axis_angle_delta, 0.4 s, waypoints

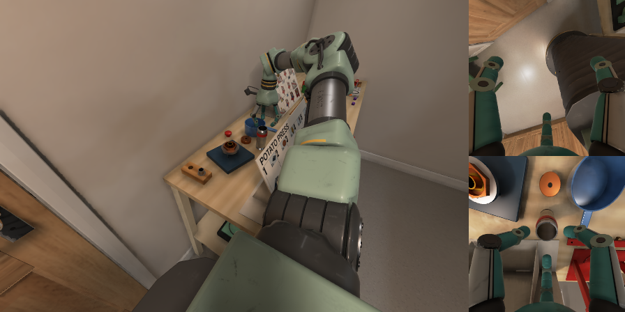R 319 -739 146, 0 0 -100, -49 -87 0, 62, tips 0 -39 147, 34 19 146, -34 19 146. L 282 136 222, 0 0 -100, 0 -100 0, 142, tips 0 82 147, 71 -41 147, -71 -41 147. Base. Head -59 41. Camera 68 -75 552, 39 -64 -66, -85 -52 0

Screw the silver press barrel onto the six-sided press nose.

right position: 0.2 -0.1 -4.3; rotation: -0.99 -0.05 0.15 0.2; gripper: 6.3; thumb: 0.0 0.0 0.0; index: 0.0 0.0 0.0; middle: 0.0 0.1 0.0
left position: 0.0 0.0 0.0; rotation: -0.65 -0.74 -0.17 0.1
base: 0.0 0.0 0.0
